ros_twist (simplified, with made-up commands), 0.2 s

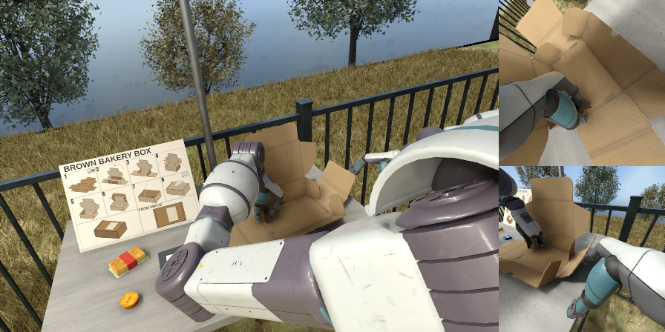R 644 -211 84, -2 52 -85, 98 17 8, 106, tips 21 -6 153, 30 119 157, 5 122 154. L 756 130 29, 10 38 -92, -8 92 37, 15, tips 23 -50 153, 32 -68 148, 4 -102 148. Base. Camera -52 454 722, 82 -30 -49, -40 -91 -10

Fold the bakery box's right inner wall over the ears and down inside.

right_twist: {linear: {x: -0.018, y: 0.082, z: 0.008}, angular: {x: 0.02, y: -0.40, z: -0.32}}
right_gripper: {position: 0.106}
right_thumb: {thumb_x: 0.000, thumb_y: 0.000, thumb_z: 0.000}
right_index: {index_x: 0.000, index_y: 0.000, index_z: 0.000}
right_middle: {middle_x: 0.005, middle_y: 0.002, middle_z: 0.000}
left_twist: {linear: {x: 0.000, y: 0.000, z: 0.000}, angular: {x: 0.00, y: 0.00, z: 0.00}}
left_gripper: {position: 0.000}
left_thumb: {thumb_x: 0.000, thumb_y: 0.000, thumb_z: 0.000}
left_index: {index_x: 0.000, index_y: 0.000, index_z: 0.000}
left_middle: {middle_x: 0.000, middle_y: 0.000, middle_z: 0.000}
cmd_vel: {linear: {x: 0.000, y: 0.000}, angular: {z: 0.00}}
